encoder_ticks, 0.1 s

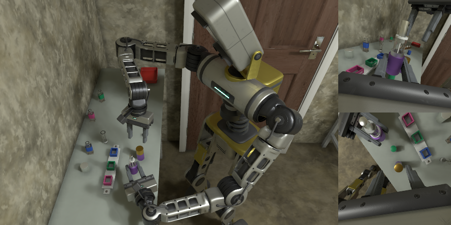R joints 95 48 -91 121 -93 81 40, 401 -136 158, 17 12 -98, 55 -84 -1, 52. L joints 37 4 -27 58 -72 82 -89, 470 -65 99, -22 -98 0, -98 22 1, 30. Torso joints 468. Base. Camera 688 492 969, -41 -58 -71, -82 58 -1
3129,2593,1008,3425,987,2970,2509,52,2469,2090,1744,2709,1232,2986,1038,30,468,0,0,2048

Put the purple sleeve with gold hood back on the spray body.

3091,2566,972,3379,993,2996,2463,52,2469,2090,1744,2709,1232,2986,1038,0,468,0,0,2048
